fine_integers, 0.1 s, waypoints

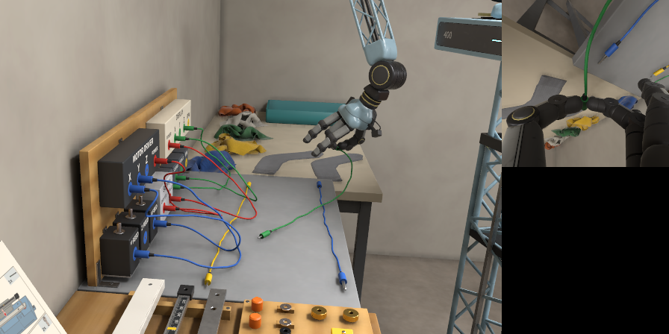R 328 -348 109, 35 -37 -86, 91 36 22, 5, tips 0 -16 158, 30 95 177, 0 12 162, -30 94 176. Base. Camera 880 1143 529, -18 -94 -30, -98 18 4
32780,-34767,10905,15319,21203,-1272,466,0,-1622,15813,3034,9456,17661,0,1173,16155,-3034,9402,17614,0,0,0

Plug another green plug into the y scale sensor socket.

42760,-33041,10166,12311,22676,771,0,0,745,14102,3034,9524,17619,0,-2549,12942,-3034,9370,17650,28,-1,-10
